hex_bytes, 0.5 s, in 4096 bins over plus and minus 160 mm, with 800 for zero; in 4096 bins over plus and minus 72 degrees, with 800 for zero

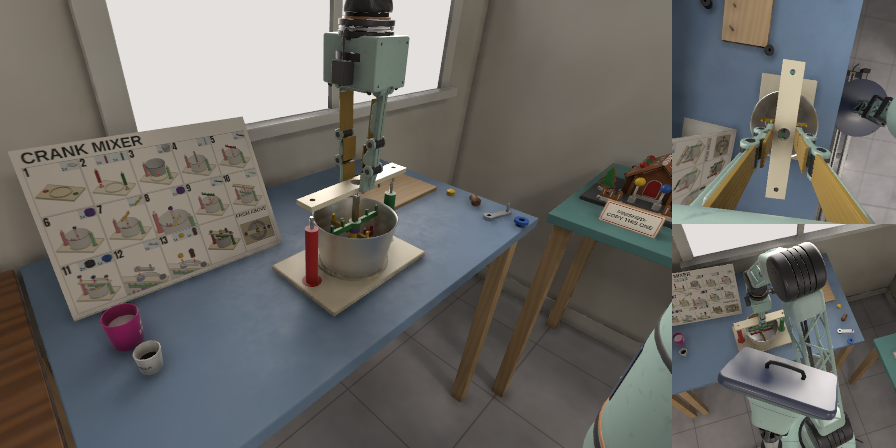R 49 277 661, 0 100 0, 70 0 -71, 39. Base. Camera 488, 2 51 86, 100 -3 0

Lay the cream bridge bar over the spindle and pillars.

7F780E87B800800800D79800800800
